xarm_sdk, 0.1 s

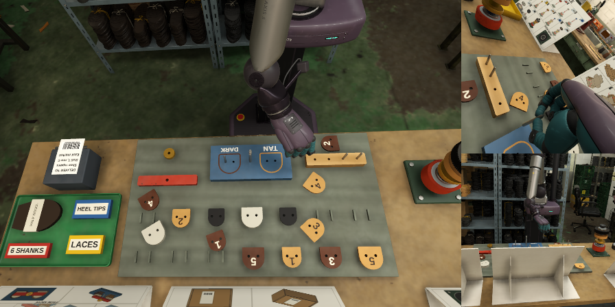R 454 -25 980, 6 5 -100, 77 64 8, 0, tips 17 37 106, 19 53 107, 7 45 65, -10 41 58, -21 41 52. Base. Camera 743 -155 1634, -39 -6 -92, 0 100 -7
arm.set_servo_cartesian([454.0, -24.6, 980.4, 175.2, -0.1, 129.8])
arm.set_gripper_position(0)
arm.move_thumb(17.3, 36.5, 106.3)
arm.move_index(19.3, 53.0, 107.5)
arm.move_middle(6.8, 44.8, 65.2)
arm.move_ring(-10.2, 41.4, 57.7)
arm.move_little(-21.3, 40.7, 52.3)
base.move(0.0, 0.0, 0.0)

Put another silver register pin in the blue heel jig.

arm.set_servo_cartesian([455.6, -88.8, 998.8, 175.5, -0.2, 129.9])
arm.move_thumb(17.5, 39.5, 104.5)
arm.move_index(19.9, 49.4, 105.4)
arm.move_middle(6.8, 44.8, 65.1)
arm.move_ring(-10.5, 41.6, 57.5)
arm.move_little(-20.6, 40.7, 52.2)
base.move(-0.2, -0.1, 0.0)
